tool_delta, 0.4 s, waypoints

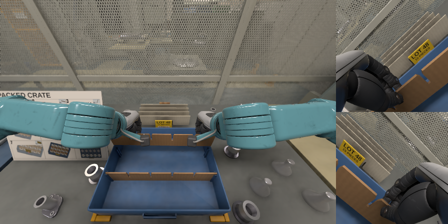R 117 328 247, 0 100 8, 0 -8 100, 0, tips 15 39 124, 23 53 125, 6 53 125. L -115 326 248, 0 100 8, 0 8 -100, 0, tips 15 -41 124, 24 -55 125, 6 -55 125. Base. Head 0 41. Camera 1351, 0 66 75, 100 0 0

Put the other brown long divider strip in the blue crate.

R501502496500496498500t502517493i498491496m499492496 L499501506500504499500t502482493i497509497m499509496
